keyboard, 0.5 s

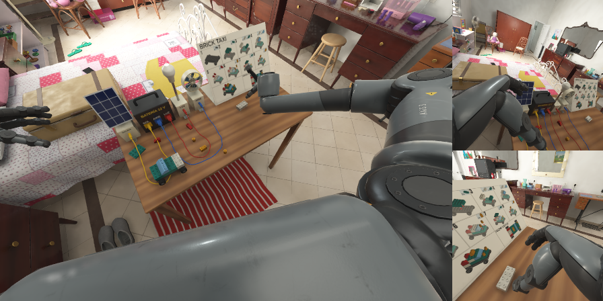R 137 498 618, -37 84 39, 72 0 70, 76, tips 17 0 124, 28 93 125, 6 93 124, -13 40 67. L -473 314 253, 70 59 41, 51 -1 -86, 96, tips 17 13 122, 29 -106 123, 6 -107 125, -18 -107 121. Camera 639, 0 86 50, 100 0 0

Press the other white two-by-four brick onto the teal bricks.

R> a22 f71 w20 k10 e2 l10
